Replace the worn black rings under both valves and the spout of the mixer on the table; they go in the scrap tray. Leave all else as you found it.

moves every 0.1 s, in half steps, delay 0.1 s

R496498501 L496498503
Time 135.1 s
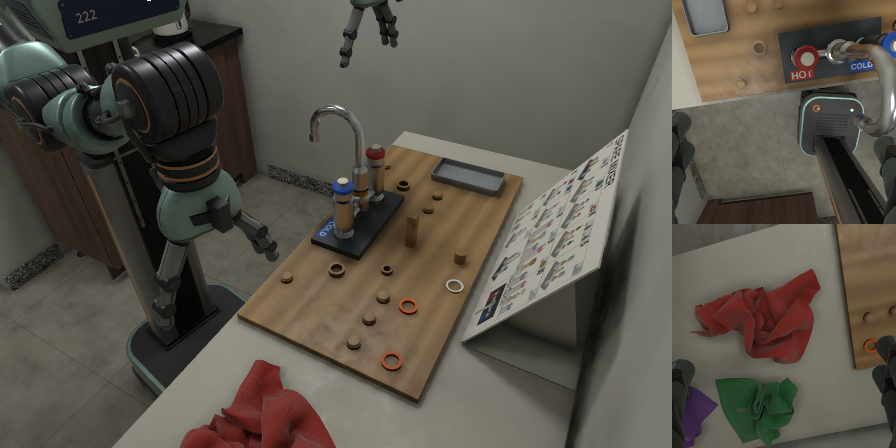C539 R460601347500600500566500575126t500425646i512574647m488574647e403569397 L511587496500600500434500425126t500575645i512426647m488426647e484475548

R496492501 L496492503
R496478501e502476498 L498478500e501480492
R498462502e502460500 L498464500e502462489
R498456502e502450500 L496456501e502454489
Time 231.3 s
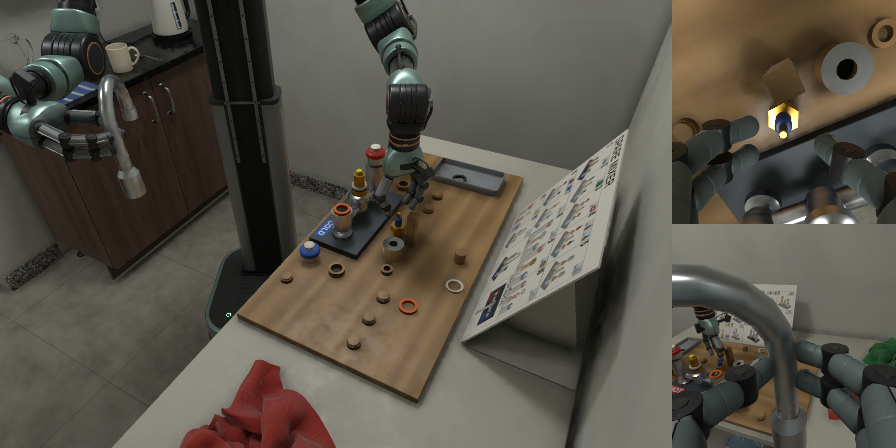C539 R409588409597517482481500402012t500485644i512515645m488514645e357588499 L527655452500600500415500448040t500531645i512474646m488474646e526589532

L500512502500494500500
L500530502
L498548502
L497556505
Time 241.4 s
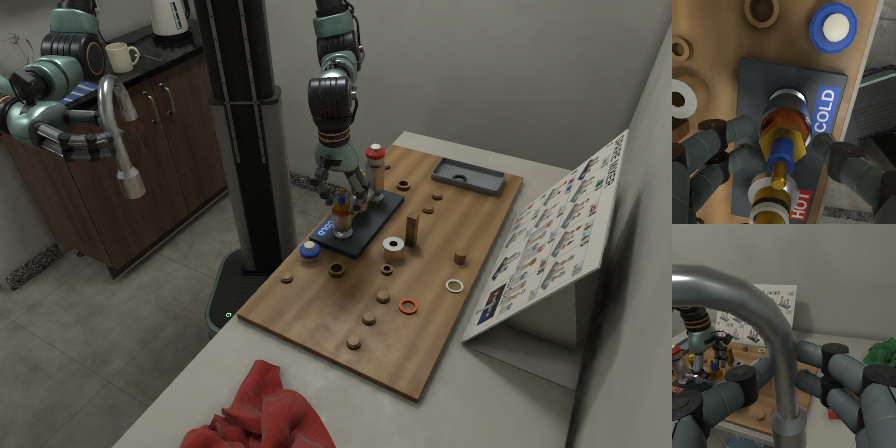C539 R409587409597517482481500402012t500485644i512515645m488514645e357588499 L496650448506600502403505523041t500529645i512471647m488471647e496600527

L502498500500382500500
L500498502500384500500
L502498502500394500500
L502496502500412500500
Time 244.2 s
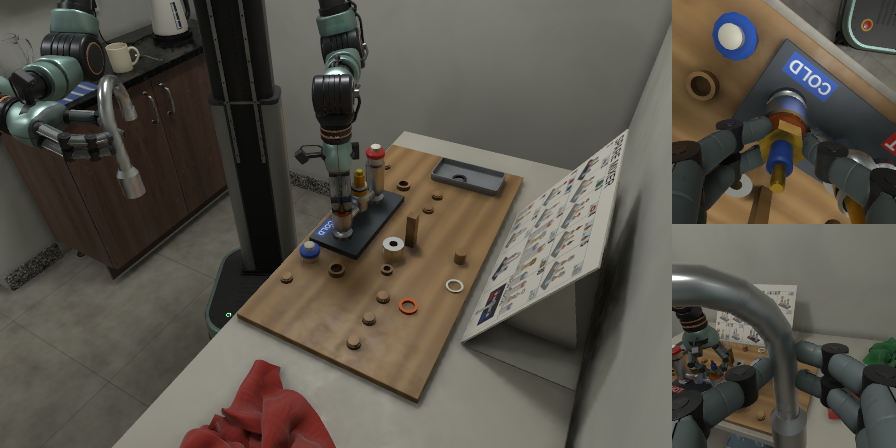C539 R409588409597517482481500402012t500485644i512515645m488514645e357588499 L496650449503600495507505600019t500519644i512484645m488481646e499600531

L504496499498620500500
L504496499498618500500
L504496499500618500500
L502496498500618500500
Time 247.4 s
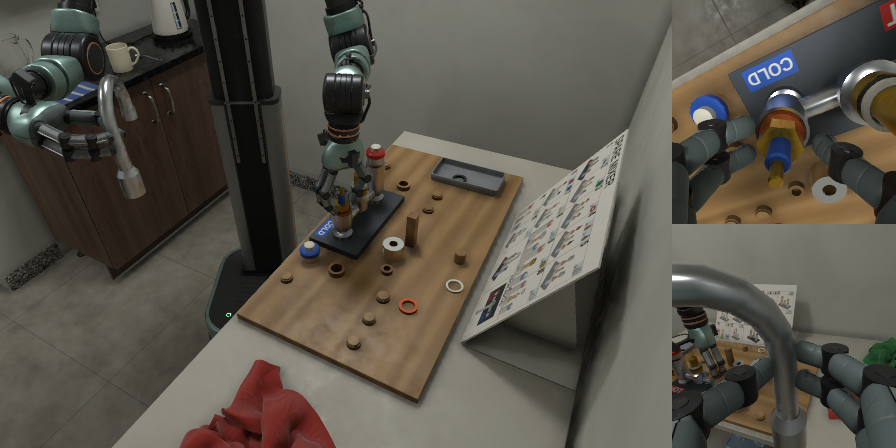C539 R409588409597517482481500402012t500485644i512515645m488514645e357588499 L496650449497600494579506561040t500529645i512471646m488472646e504599531

L498498502500382500500
L498498502500384500500
L498498502500380500500
L498498502500382500500
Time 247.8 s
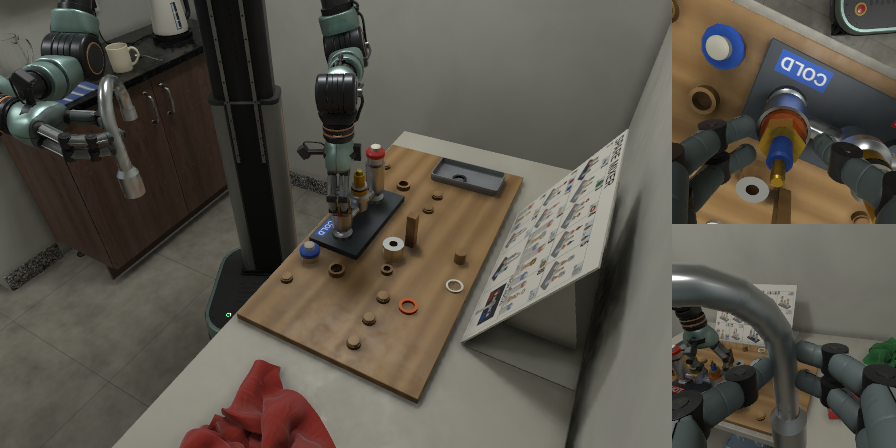C539 R409588409597517482481500402012t500485644i512515645m488514645e357588499 L496650449503600495495505600040t500529645i512471646m488472646e499600531

L498498500500380500500
L498498500500382500500
L498498500500380498500
L500498502500380498500
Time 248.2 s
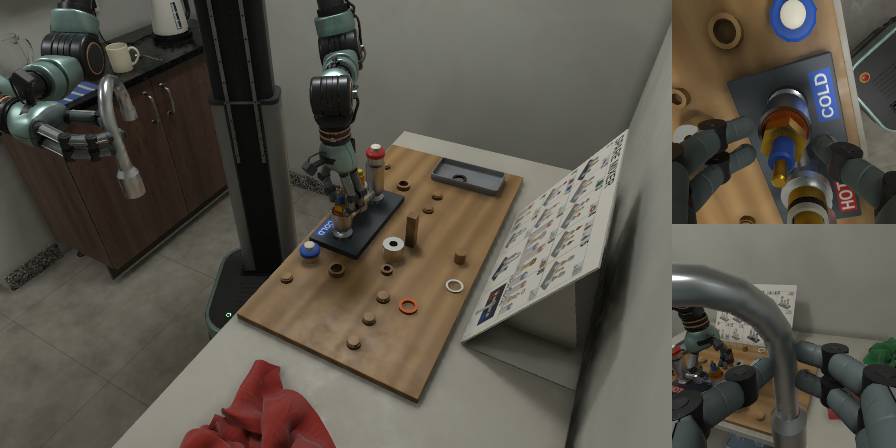C539 R409588409597517482481500402012t500485644i512515645m488514645e357588499 L496650449506600499428505570040t500529645i512471646m488472646e497600529

L500498502500380500500
L500498500498380500500
L500498500500380500500
L500498502500384500500
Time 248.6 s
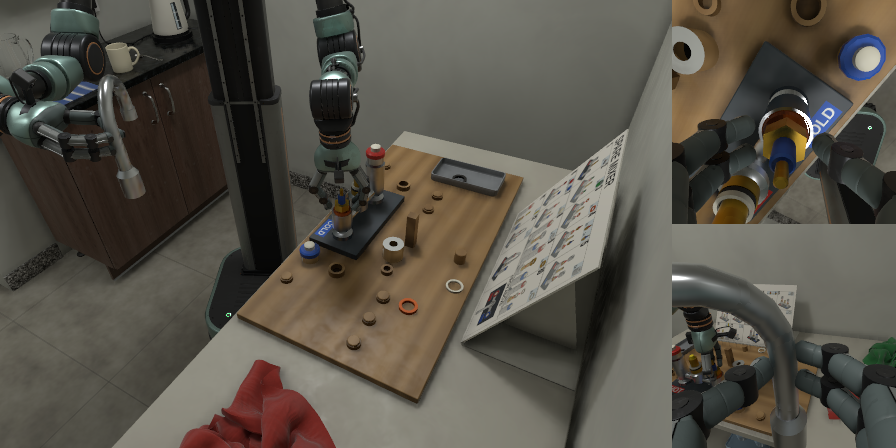C539 R409588409597517482481500402012t500485644i512515645m488514645e357588499 L496650448505600505402506480040t500529645i512471646m488472646e497600525

L500498502500392500500
L500498502500408500500
L500496502500444500500
L500498502500478500500
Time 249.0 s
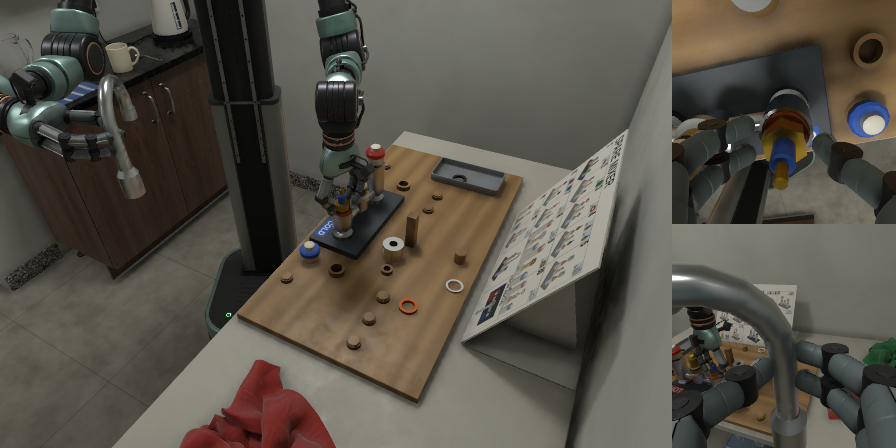C539 R409588409597517482481500402012t500485644i512515645m488514645e357588499 L496650448501600507432506427040t500529645i512471646m488472646e498599524

hold
hold
L498498502500502498500t500498500i500502500m500503500
L498498502500506500500t500489500i500511500m500511500
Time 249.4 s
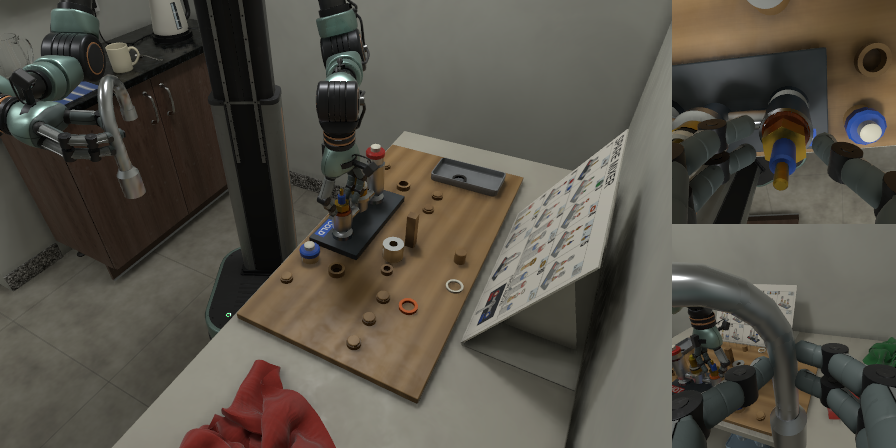C539 R409588409597517482481500402012t500485644i512515645m488514645e357588499 L496650448501600507435506424040t500529645i512471646m488472646e499599524

L500496502500506500500
L501498504500506500500t500498500i500500501m500500501
L501498504500506500500t500492497i500505498m500505498
L501498504500510500500t500477490i500515494m500516493
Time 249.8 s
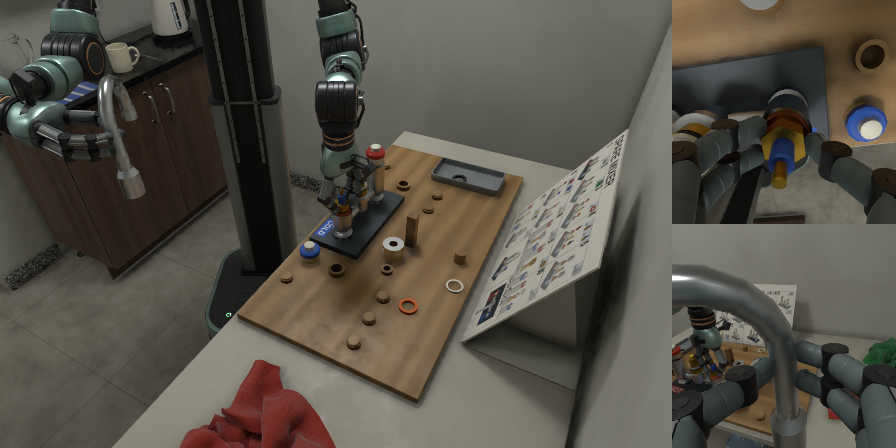C539 R409588409597517482481500402012t500485644i512515645m488514645e357588499 L496650448501600507431506428027t500523645i512478646m488479647e498599524

L501498504500532500500t500465480i500528487m500528487
L501498504500562500500t500465480m500527488
L501496506498590500500t500464479i500525489m500529487
L501496506498610500500
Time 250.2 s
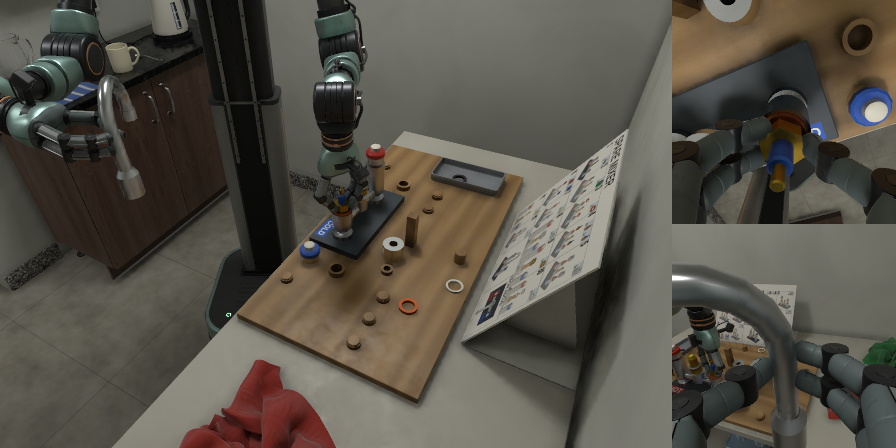C539 R409588409597517482481500402012t500485644i512515645m488514645e357588499 L496650448503600506413506451020t500519644i512483644m488482645e498599524

L501496506500618498500
L503496506500622498500
L503496506500620500500
L503496504500620500500
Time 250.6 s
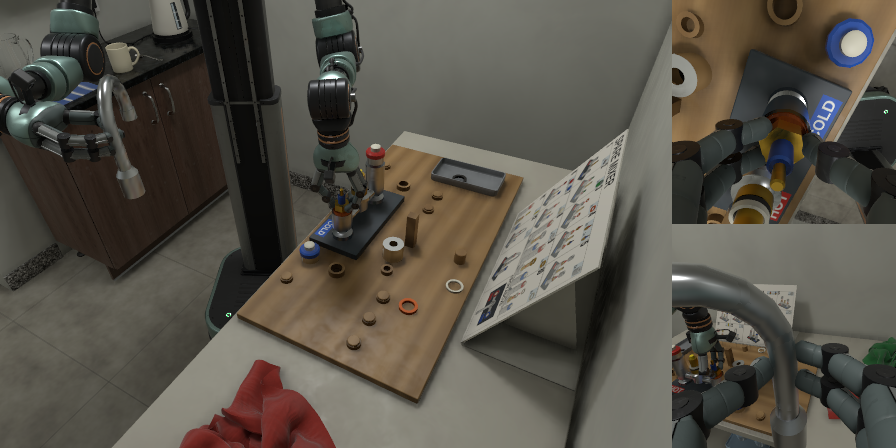C539 R409588409597517482481500402012t500485644i512515645m488514645e357588499 L496650448507600501409506542020t500519644i512484645m488482645e496600528

L505496503500622500500
L505496503500622500500
L504496501500622500500
L504496501500622500500
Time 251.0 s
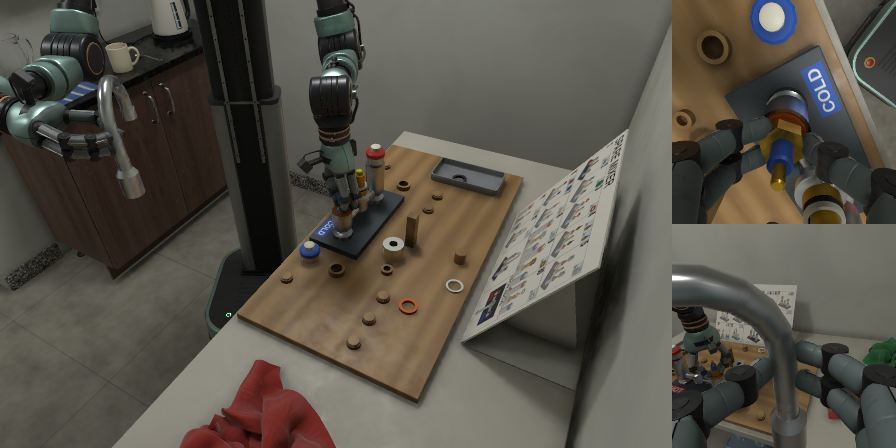C539 R409587409597517482481500402012t500485644i512515645m488514645e357588499 L496650449505600496473505596020t500519644i512484645m488482645e498600530

L504496501500620500500
L504496499498620500500
L504496499498618500500
L502496500500622500500
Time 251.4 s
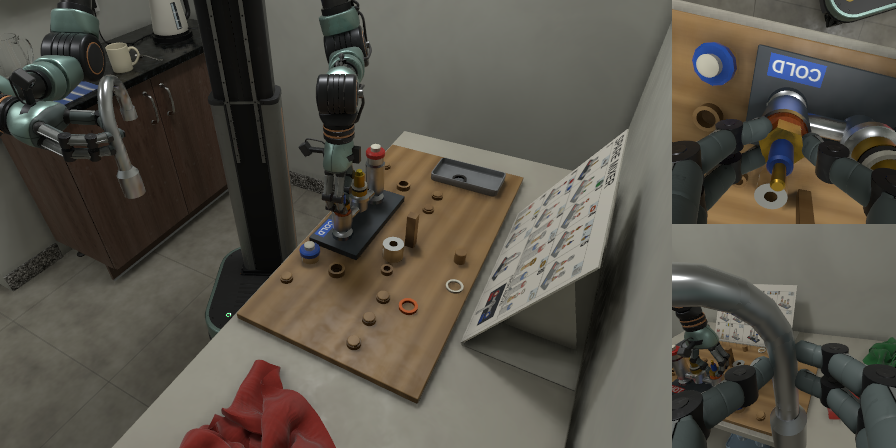C539 R409587409597517482481500402012t500485644i512515645m488514645e357588499 L496650449500600493546506589020t500519644i512483645m488482645e501600532

L502496498500622498500
L502496498500620500500
L500496498498618500500
L500496498498620500500
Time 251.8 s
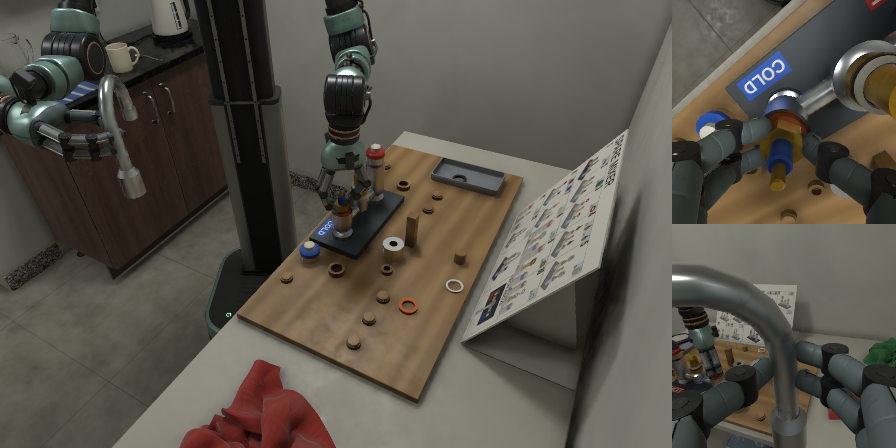C539 R409587409597517482481500402012t500485644i512515645m488514645e357588499 L496650449495600496597506523020t500519644i512483645m488482645e504599531

L498496500500620500500
L498496500500618498500
L498496500500618498500
L496496501500614500500
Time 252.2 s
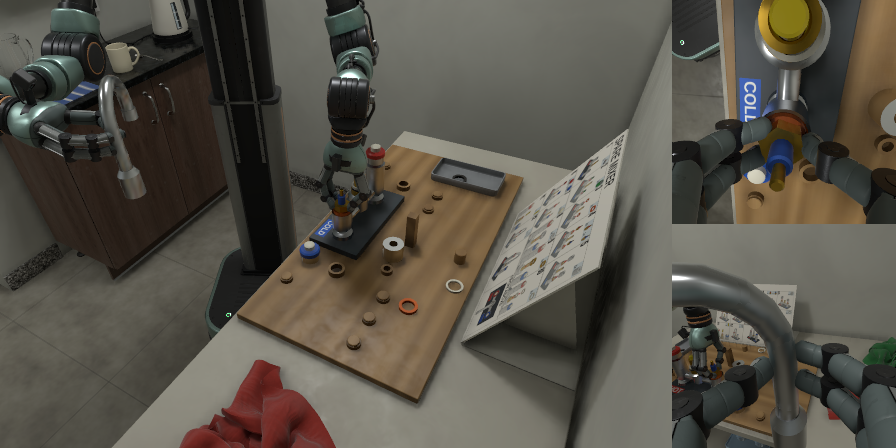C539 R409588409597517482481500402012t500485644i512515645m488514645e357588499 L496650448494600501575506434020t500519644i512483645m488482645e504598527

L496496503500606500500
L496496503498590500500
L499496504500558500500
L499496504500524500500
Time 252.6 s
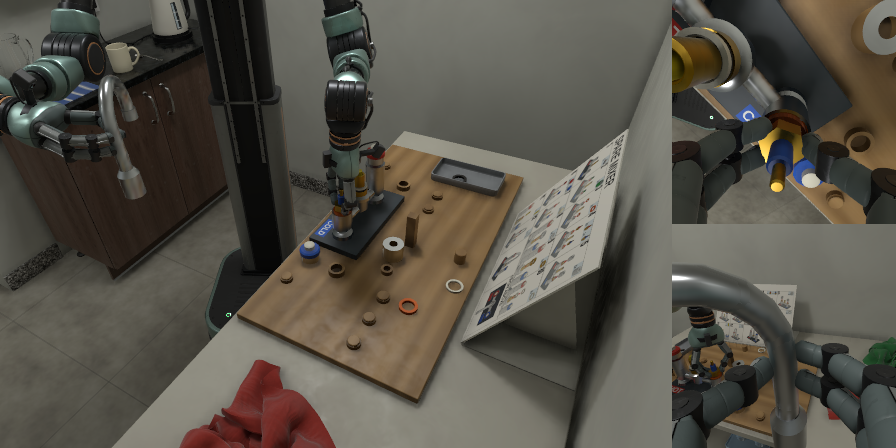C539 R409588409597517482481500402012t500485644i512515645m488514645e357588499 L496650448495600505523506403020t500519644i512483645m488482645e502598525

hold
hold
L499496504500496500500t500471485i500519492m500524490
L499496504500494500500t500488496i500508498m500510497
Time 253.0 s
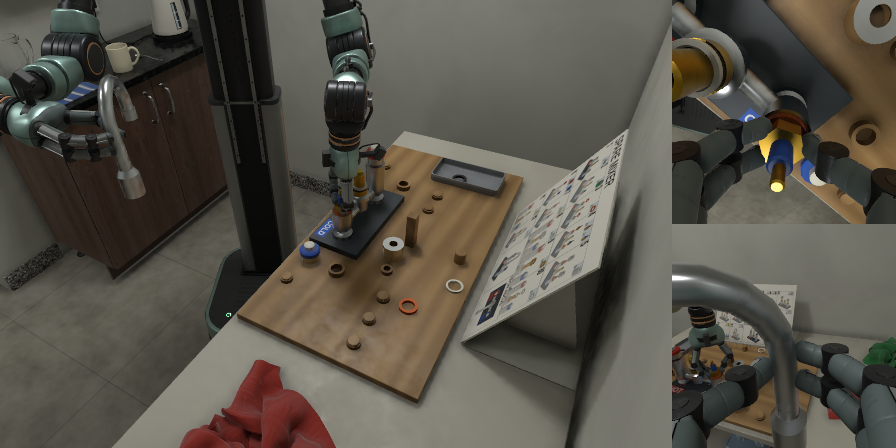C539 R409588409597517482481500402012t500485644i512515645m488514645e357588499 L496650448495600505519506402020t500519644i512484645m488482645e502598525

L499496504500494500500t500501500i500499500m500499500
L499496504498488498500t500502500i500498500m500498500
L499498504498464498500t500502500i500497500m500497500
L498498502500438500500t500503500i500496500m500496500
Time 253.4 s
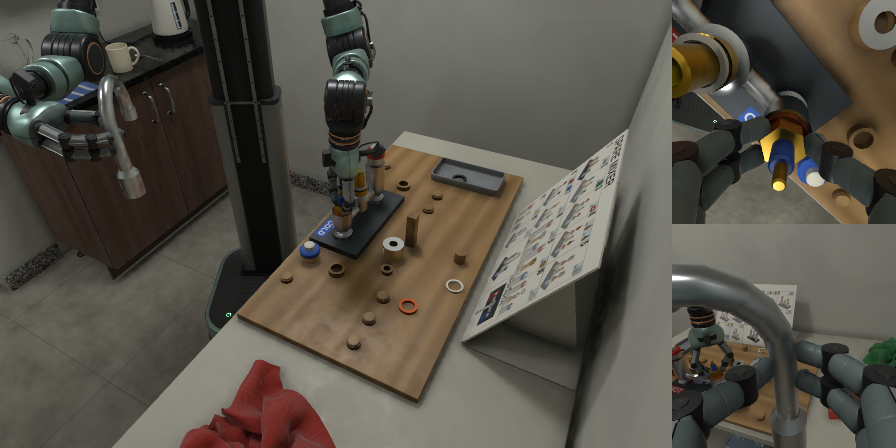C539 R409588409597517482481500402012t500485644i512515645m488514645e357588499 L496650448496600504527505404025t500523645i512482645m488480646e502598525

L500498502500412500500t500506500i500491500m500493500
L501498504500394500500t500508501i500490501
L501498504500386500500t500504500
L499498504498386500500t500502501i500497501m500498501
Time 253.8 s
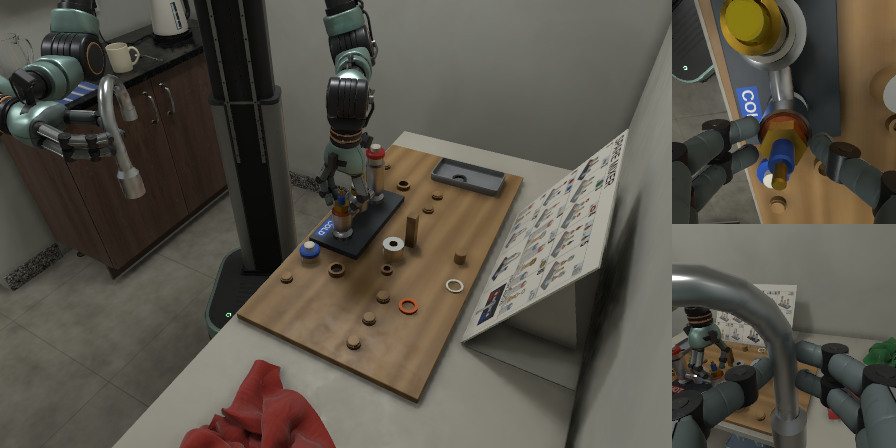C539 R409588409597517482481500402012t500485644i512515645m488514645e357588499 L496650449494600501580506440039t500529645i512473646m488473646e504598527

L499498504498384500500m500499501
L499498504500382500500
L498498502500384500500
L498498502500386500500
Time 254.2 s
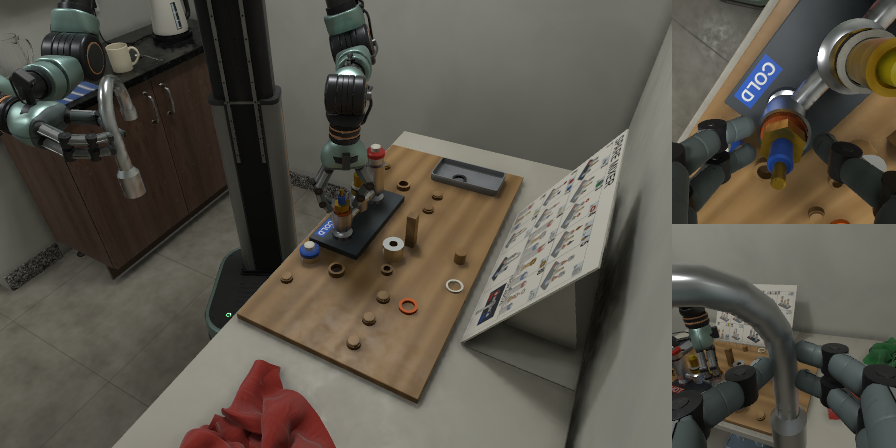C539 R409587409597517482481500402012t500485644i512515645m488514645e357588499 L496650449496600495598505520041t500530646i512471646m488472647e504599531

L498498502500384502500
L498498502500384500500
L499498504500386500500
L499498504498384500500
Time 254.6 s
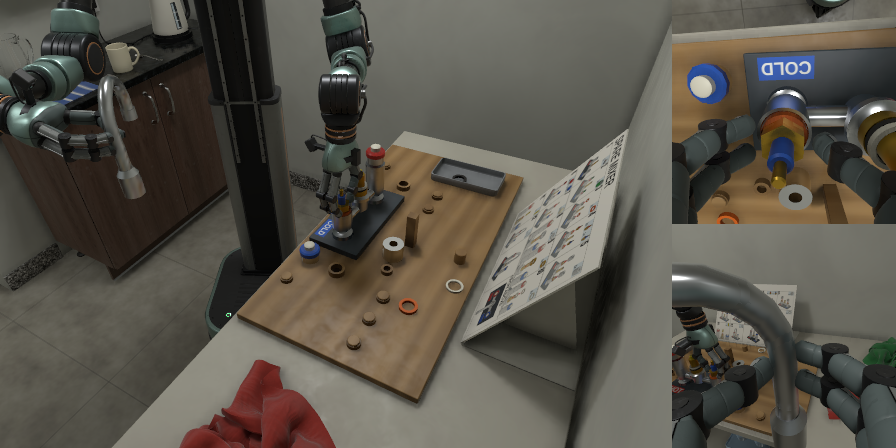C539 R409588409597517482481500402012t500485644i512515645m488514645e357588499 L496650449500600494550505586041t500530646i512471646m488472647e502600532

L498498502498386500500
L498498502500386500500
L498498500500384500500
L500498500500382500500
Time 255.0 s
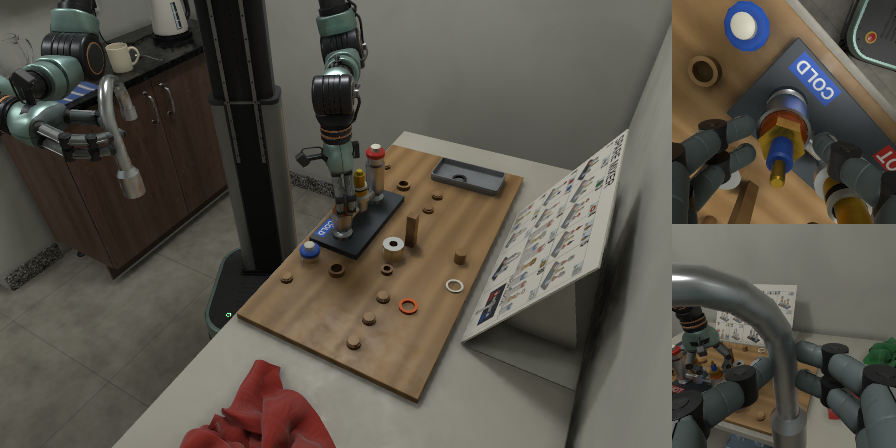C539 R409587409597517482481500402012t500485644i512515645m488514645e357588499 L496650449505600496461506592041t500530646i512471646m488472647e498600530

L500498500500382500500
L498498502500388500500
L498498502500398500500
L500496502500414500500
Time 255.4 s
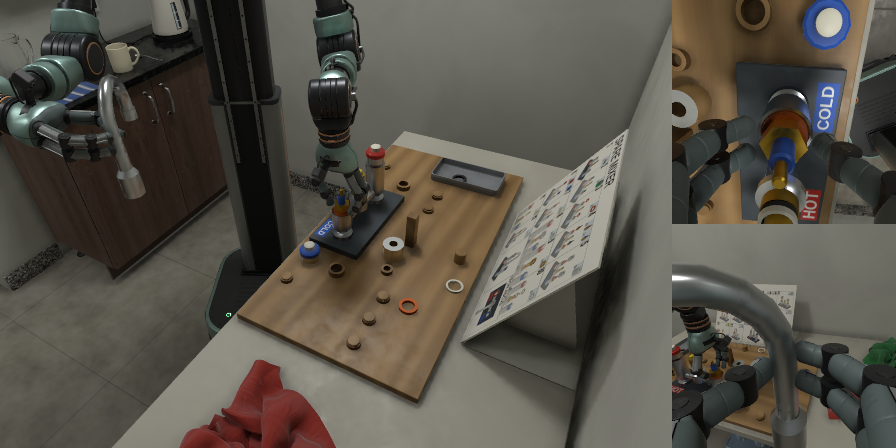C539 R409588409597517482481500402012t500485644i512515645m488514645e357588499 L496650449507600501406506535041t500530646i512471646m488472647e496600527

L500498502500448500500
L500498502
hold
hold
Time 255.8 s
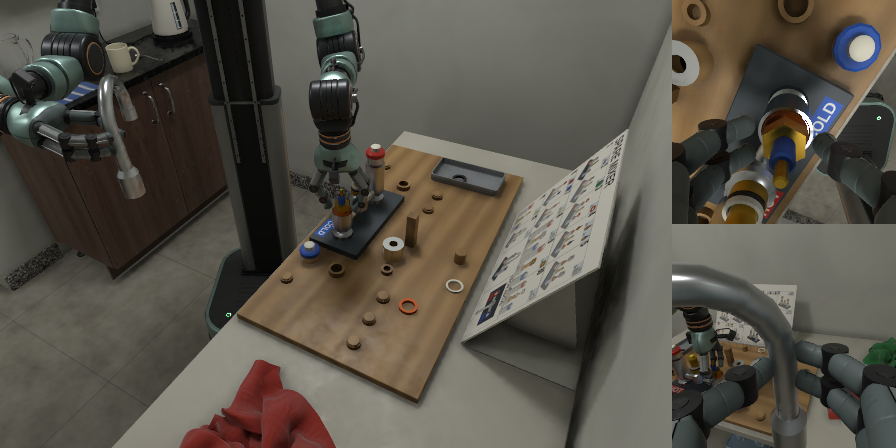C539 R409588409597517482481500402012t500485644i512515645m488514645e357588499 L496650448506600503401506513041t500530646i512471646m488472647e496600526

Lt500495500i500504500m500505500
L498498502498504500500t500488500i500511500m500513500
L498498502500506500500t500487500i500511500
L500498502500506500500t500494500i500511500m500506500
L500498502500506500500t500498499i500501500m500502499
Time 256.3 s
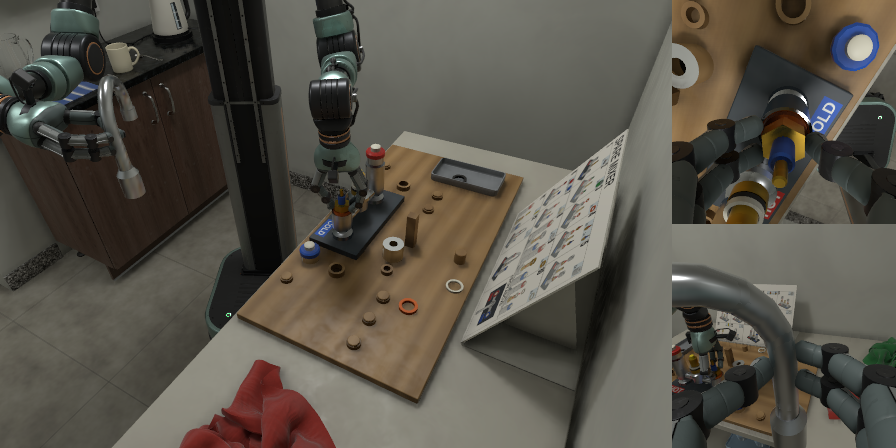C539 R409588409597517482481500402012t500485644i512515645m488514645e357588499 L496650448506600503401506515025t500522646i512479647m488480647e496600526

L501500504500506500500t500483493i500510496m500513495
L500500502500508500500t500470485i500520491m500523490
L500498502500510500500
L501496504500526498500t500470484i500521491m500524489
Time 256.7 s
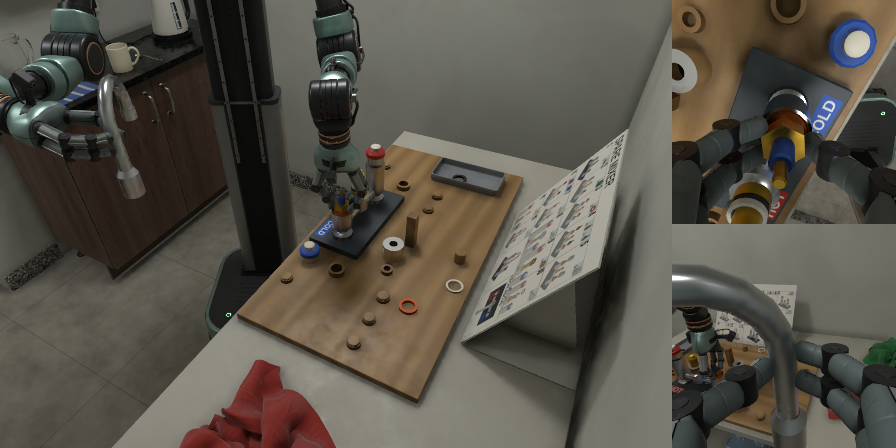C539 R409588409597517482481500402012t500485644i512515645m488514645e357588499 L496650448506600502402505520022t500520645i512481646m488481647e496600527

L501496504498548498500t500467482i500523490m500527488
L503496504500574500500t500464478i500526488m500530485
L503496504500594500500t500465479
L502496502500604500500t500470484i500521491m500526489
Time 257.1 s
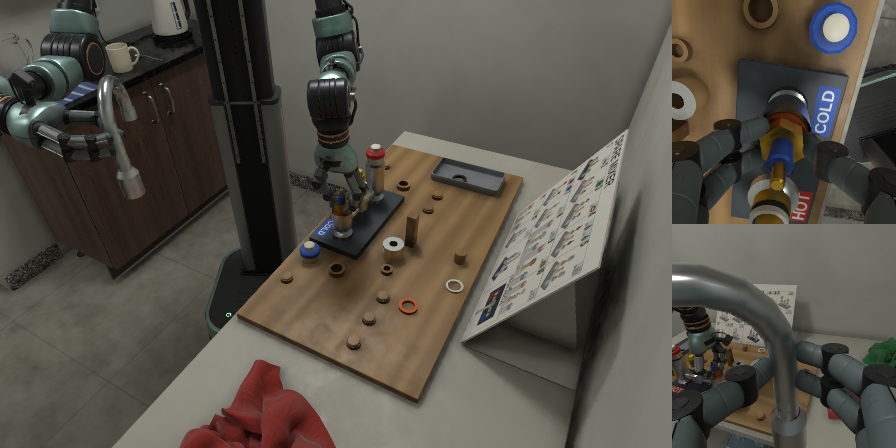C539 R409588409597517482481500402012t500485644i512515645m488514645e357588499 L496650448507600500418506558021t500519645i512482646m488481646e496600529

L504496501500610500500t500468482i500523490m500528487
L504496501500608500500t500465479i500526488m500530485
L504496499500606500500t500463477i500527487m500532484
L504496499500610500500
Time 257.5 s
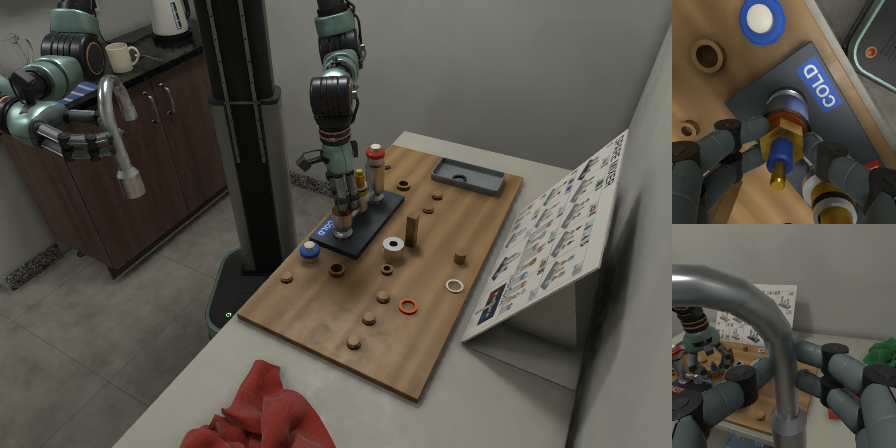C539 R409587409597517482481500402012t500485644i512515645m488514645e357588499 L496650449505600495483505598021t500519645i512482646m488481646e499600531

L504496499498606500500
L502496498498608500500
L502496498500606500500
L502496498500596500500
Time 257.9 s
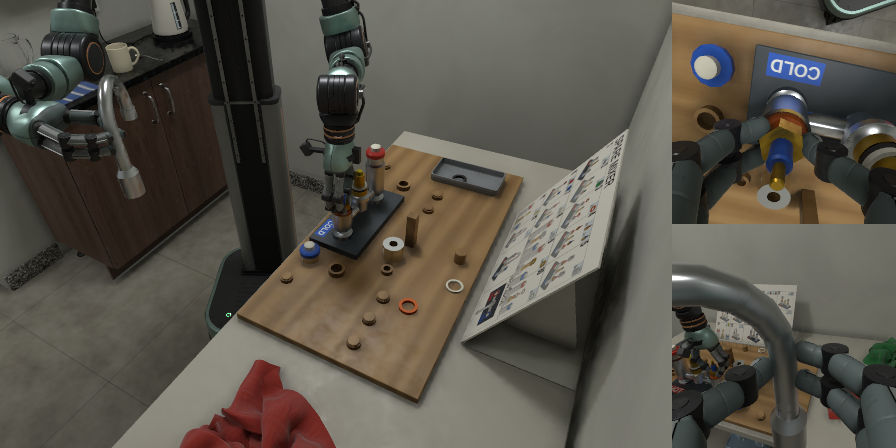C539 R409587409597517482481500402012t500485644i512515645m488514645e357588499 L496650449500600493556506582020t500519645i512482646m488481646e502599532

L500496498500580500500
L500496498498546500500
L500496498498518500500
hold
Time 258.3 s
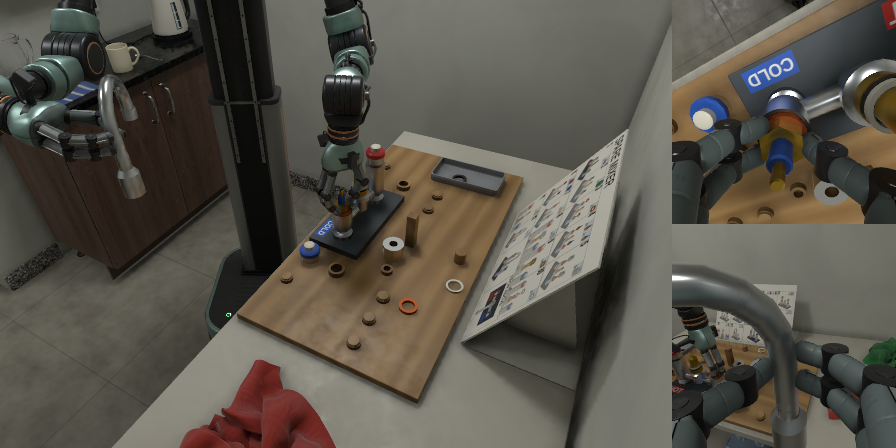C539 R409587409597517482481500402012t500485644i512515645m488514645e357588499 L496650449497600494587506549020t500519645i512482646m488481646e503599531

hold
L498496498500532498500
L497498496500566498500
L498498498500576500500
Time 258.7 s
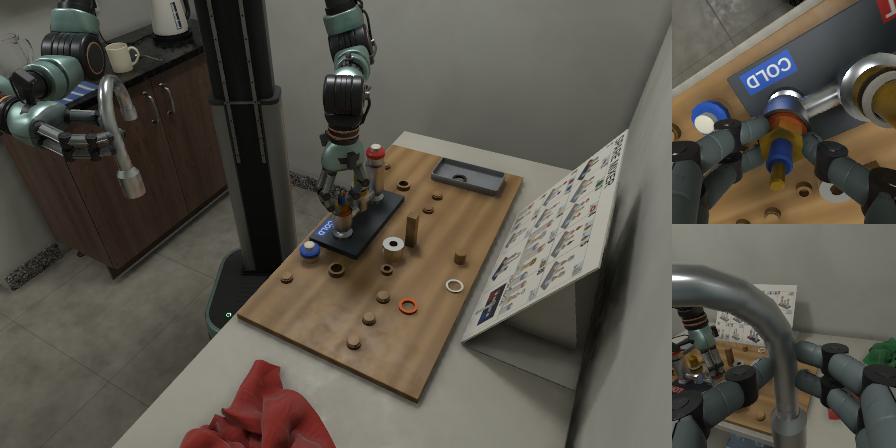C539 R409587409597517482481500402012t500485644i512515645m488514645e357588499 L496650449496600494592506540020t500519645i512482646m488481646e503599531

L498500500500576500500
L498500502500566500500
L499500504500556500500
L499500506500550500500t500464479
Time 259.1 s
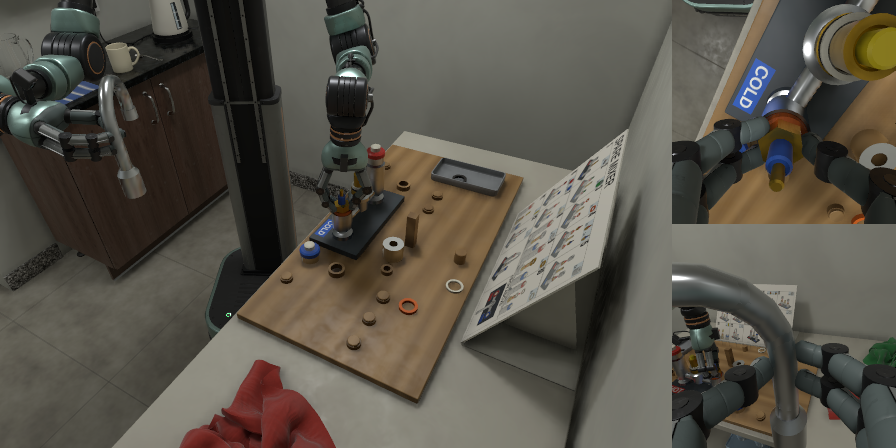C539 R409587409597517482481500402012t500485644i512515645m488514645e357588499 L496650448494600497599505489020t500519644i512482646m488481646e504599530

L501502508500544500500
L501500506500530500500
L499500504
hold
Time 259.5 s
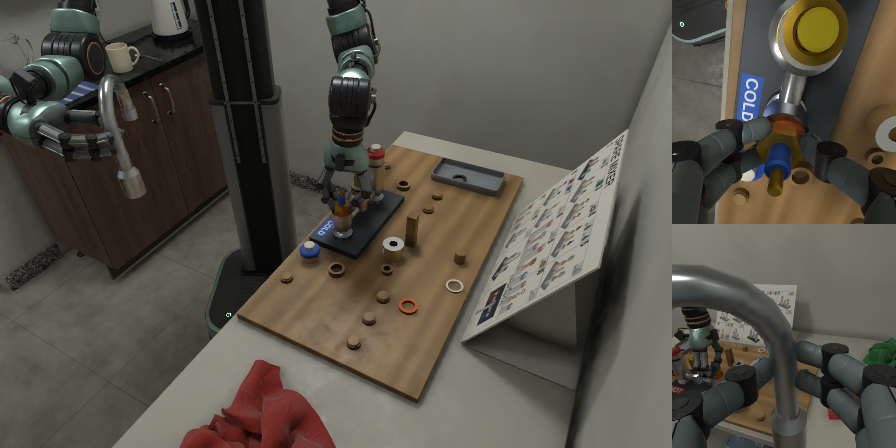C539 R409587409597517482481500402012t500485644i512515645m488514645e357588499 L497651449493600498592506462019t500518644i512483646m488481647e505598529

hold
Lt500481492i500514495m500518494
L499498504500504498500t500499500i500501500m500501500
Lt500501500i500498500m500499500
L498494502t500503500i500497500m500498500
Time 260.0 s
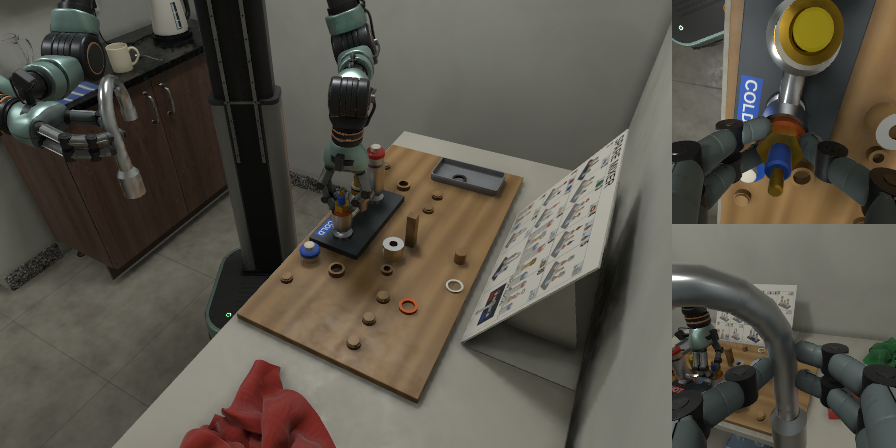C539 R409588409597517482481500402012t500485644i512515645m488514645e357588499 L497650449494600499592505460021t500519645i512483646m488479647e505598529

L496476503501502492500t500503500i500495500m500497500
L498456500502496487500t500508500i500491500m500492499
L506430497502472489500t500515500i500486501m500487499
L517416491501446496500t500512500m500489499
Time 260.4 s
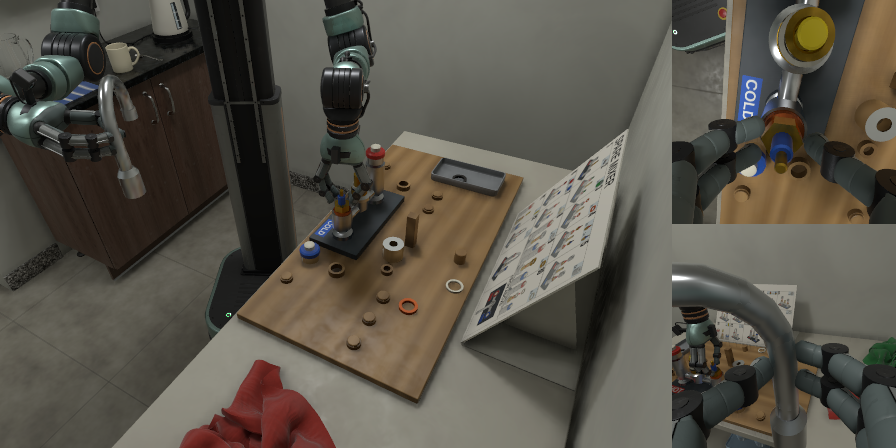C539 R409588409597517482481500402012t500485644i512515645m488514645e357588499 L497642449500600500594500467037t500528645i512474646m488472647e503599527

L524432488500426500500m500494500
L528464487500418502500t500502501
L528488487500414500500
L528502487500410500500i500499500
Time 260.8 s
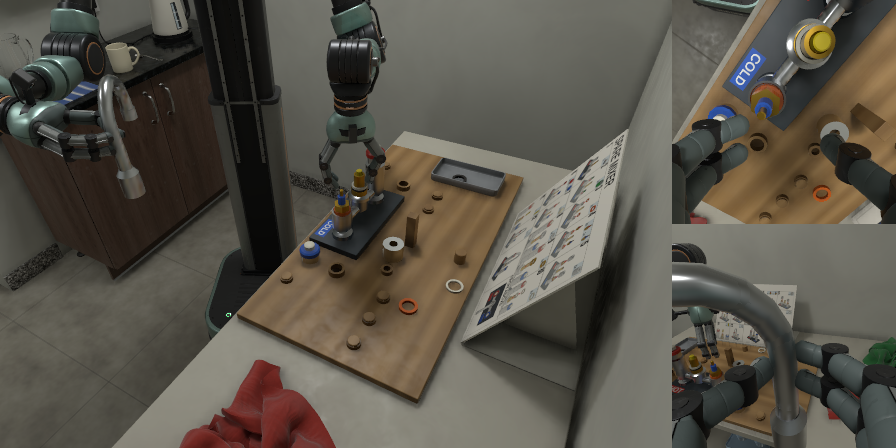C539 R409587409597517482481500402012t500485644i512515645m488514645e357588499 L502633446500600500599500516052t500535645i512467647m488466647e509596523

L528518485500406500500
L528532485500406500500
L528540487500406500500
L530542487498406500500
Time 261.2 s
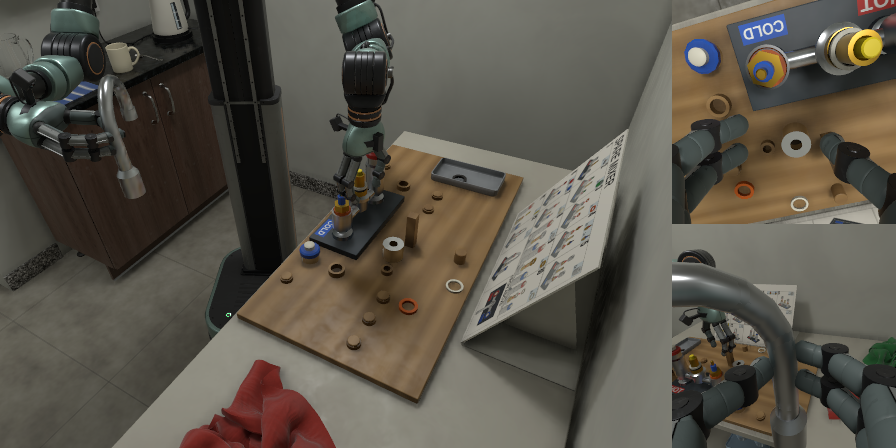C539 R409588409597517482481500402012t500485644i512515645m488514645e357588499 L508638443500600500567500574052t500535646i512466647m488466647e512594521

L530540487498408500500
L528542487498408500500
L528544485500406500500
L528546485500406498500
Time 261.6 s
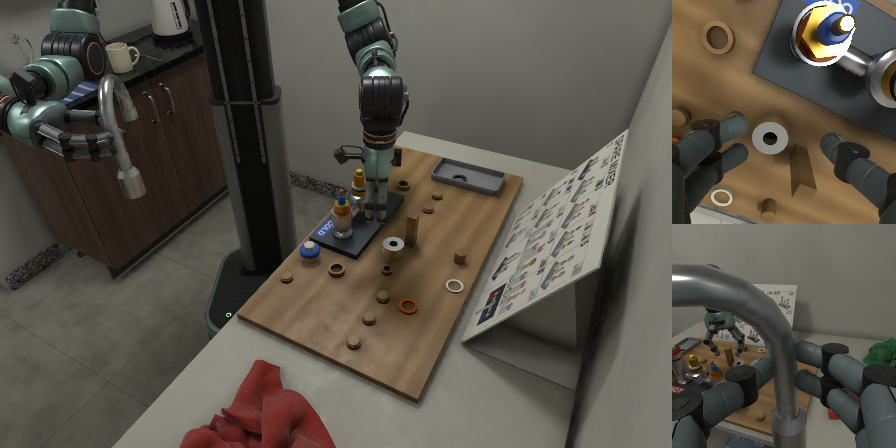C539 R409587409597517482481500402012t500485644i512515645m488514645e357588499 L514648439500600500506500600052t500535646i512466647m488466647e514593520

L528544485500408498500
L526544487498412500500
L523536490498426500500
L517526493498446498500
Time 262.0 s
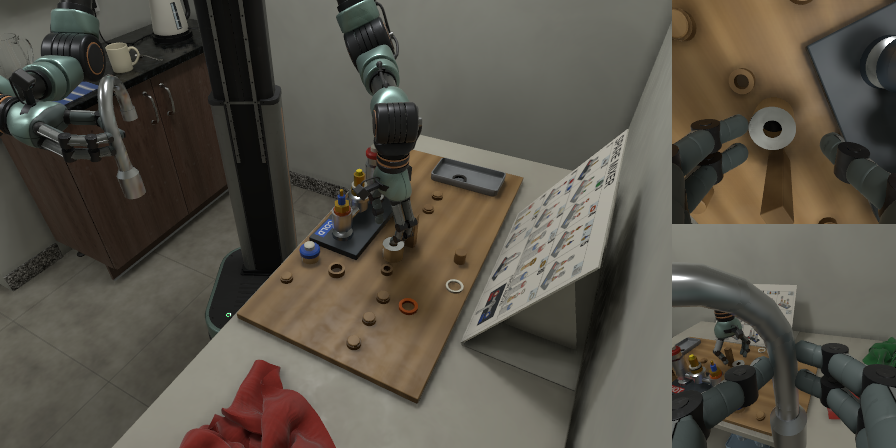C539 R409588409597517482481500402012t500485644i512515645m488514645e357588499 L520658436500600500444500583052t500535646i512466647m488466647e513592515

L508514497500470498500
L500502500500490500500
L498496502
hold
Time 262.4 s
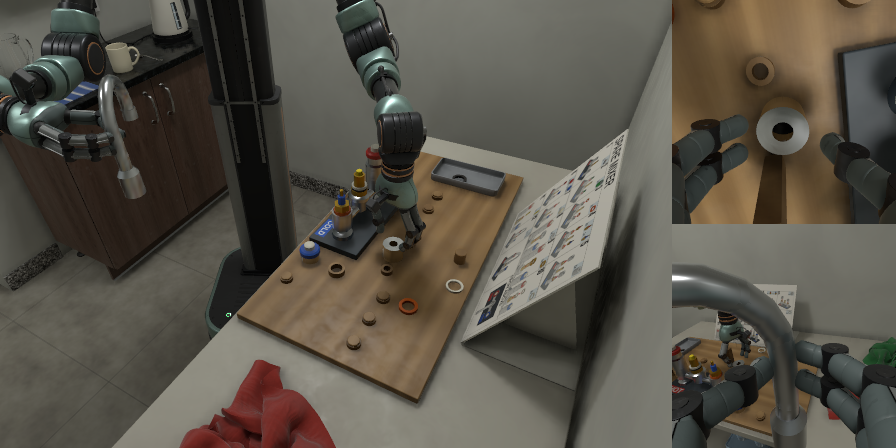C539 R409588409597517482481500402012t500485644i512515645m488514645e357588499 L522660434500600500429500571052t500535646i512466647m488466647e513591513

hold
hold
L498514502
L498532502
L498538502
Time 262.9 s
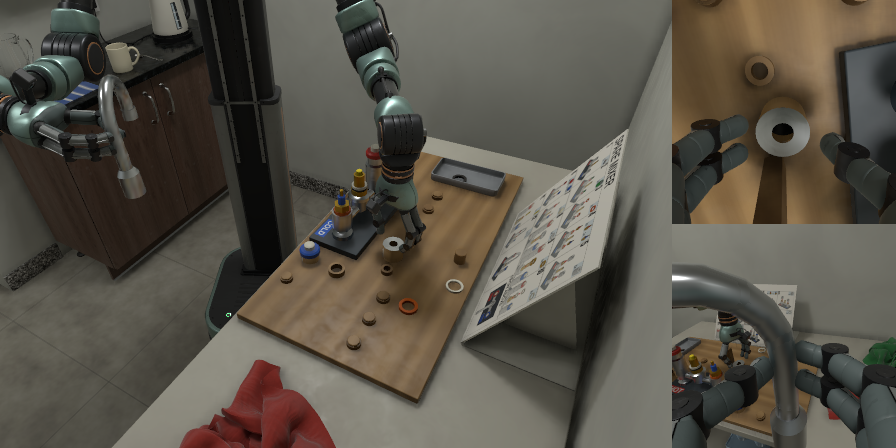C539 R409587409597517482481500402012t500485644i512515645m488514645e357588499 L522663435500600500429500571052t500535646i512466647m488466647e512591513

L498532502
L498518502
hold
hold
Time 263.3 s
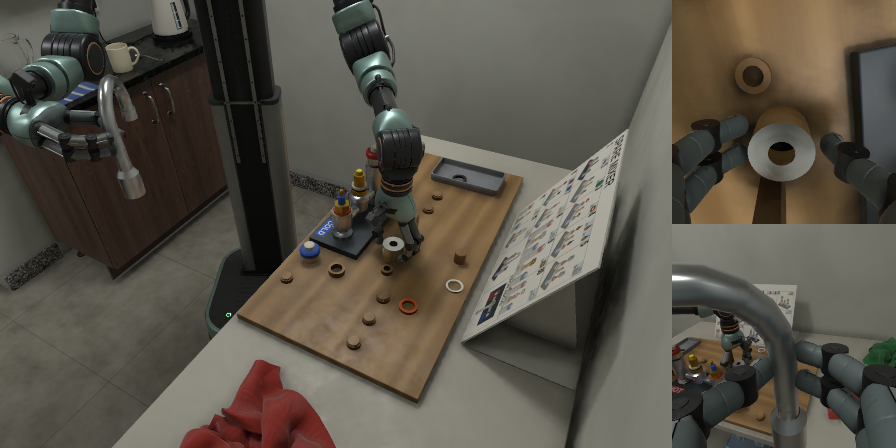C539 R409587409597517482481500402012t500485644i512515645m488514645e357588499 L522669434500600500429500571052t500535646i512466647m488466647e510592512

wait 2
Lt500495500i500504500m500504500
Lt500488500i500512500m500512500
Lt500489498i500508499m500508499
Lt500497500i500502500m500502500
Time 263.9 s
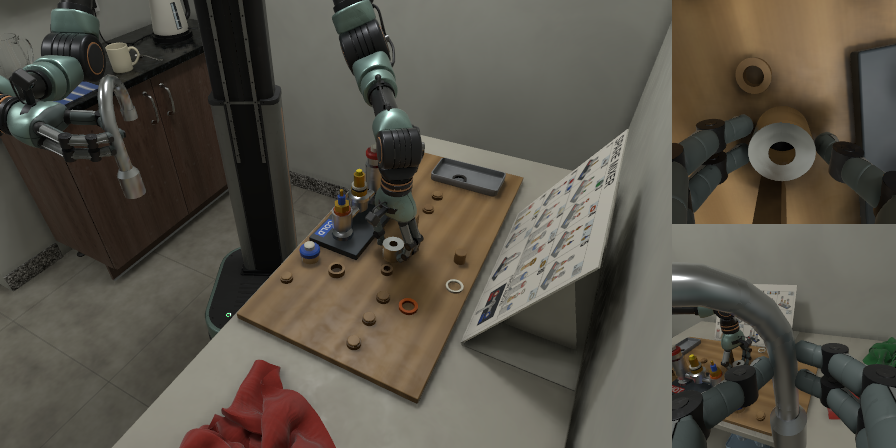C539 R409588409597517482481500402012t500485644i512515645m488514645e357588499 L522669435500600500429500571040t500529646i512472647m488472647e510592512

Lt500491497i500506498m500507498
Lt500476491i500519494m500519494
Lt500463482i500530489m500530489
Lt500461479i500532487m500532487
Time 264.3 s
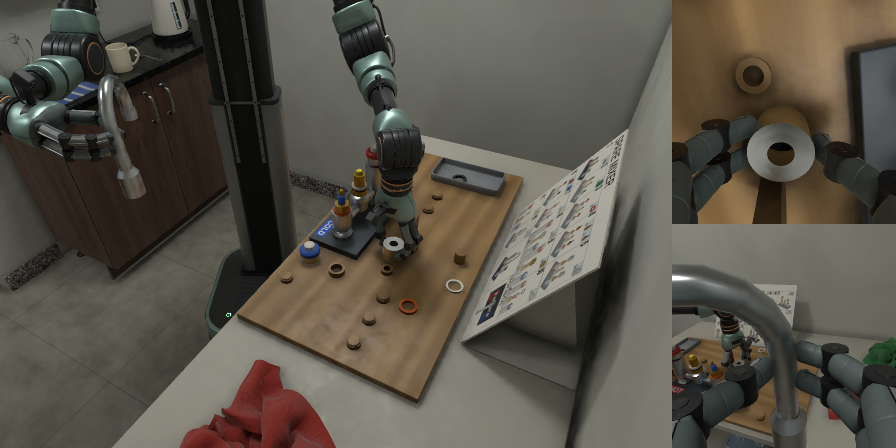C539 R409588409597517482481500402012t500485644i512515645m488514645e357588499 L522669435500600500429500571035t500525645i512474646m488473646e510592512

L498494502t500462480
L497476505m500532487
L493454507500498498500
L482428513498494498500
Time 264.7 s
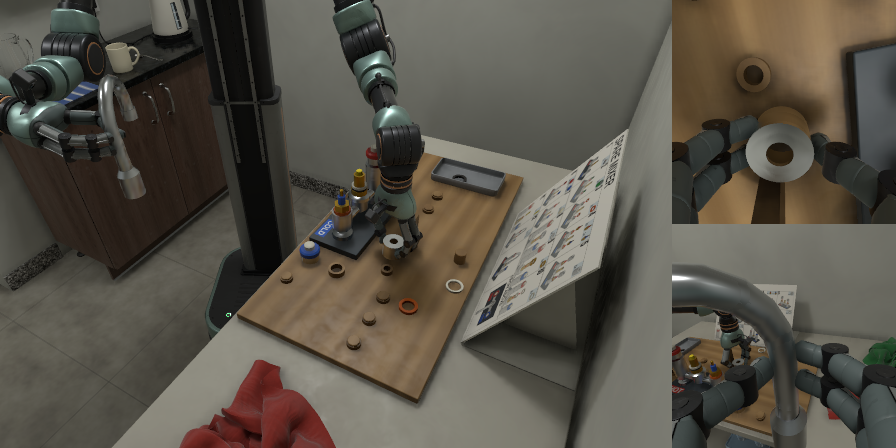C539 R409588409597517482481500402012t500485644i512515645m488514645e357588499 L521664435500600500429500571034t500525644i512474646m488474646e511592514

L469410520500492500500
L461398523500490502500
L457398524500490502500
L455404524500488500500
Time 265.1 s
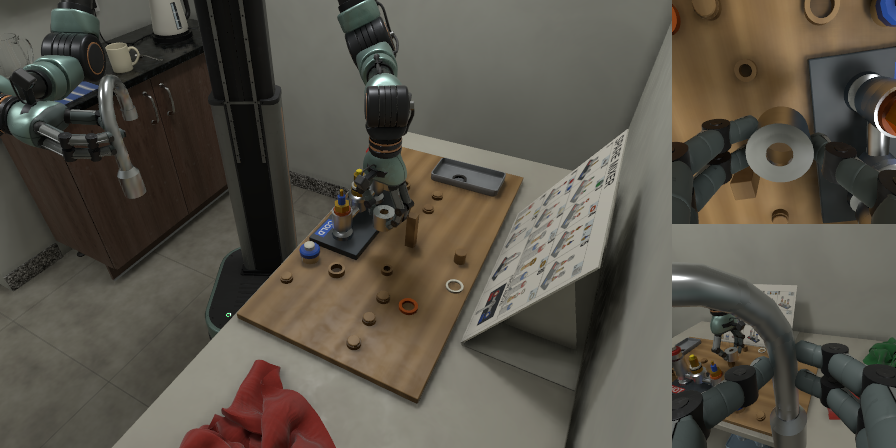C539 R409587409597517482481500402012t500485644i512515645m488514645e357588499 L514645439500600499425501566034t500525644i512474646m488474646e514593519

L454414526502488500500
L443436532502486500500
L433460538500482500500
L433486538500482502500
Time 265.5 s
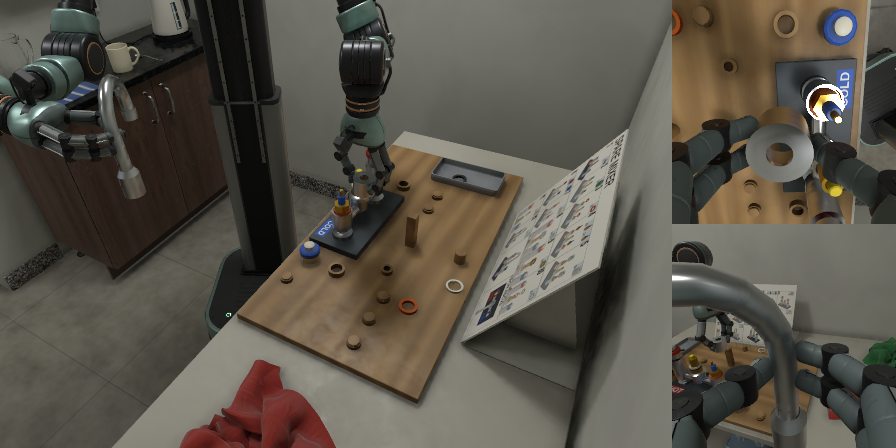C539 R409588409597517482481500402012t500485644i512515645m488514645e357588499 L505632444501600499419501559034t500525644i512474646m488474646e513594521

L447502531500486502500
L469506518
L489502508
hold
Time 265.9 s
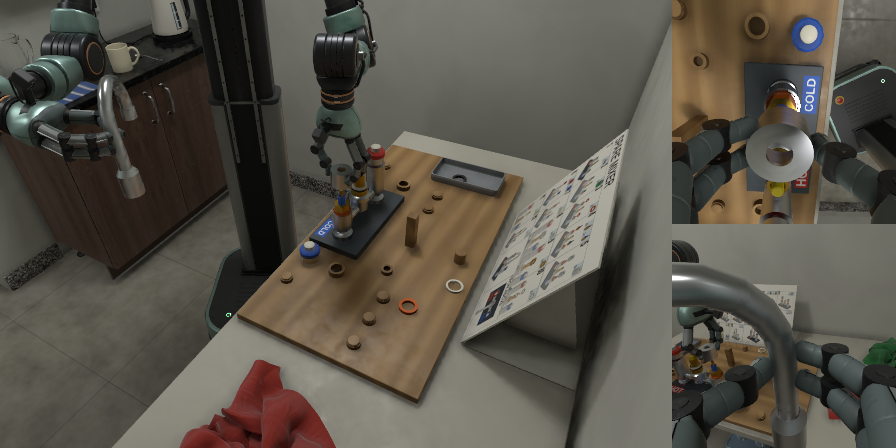C539 R409587409597517482481500402012t500485644i512515645m488514645e357588499 L495632449500600499415501552034t500525644i512474646m488474646e504598525

hold
hold
hold
L498502500
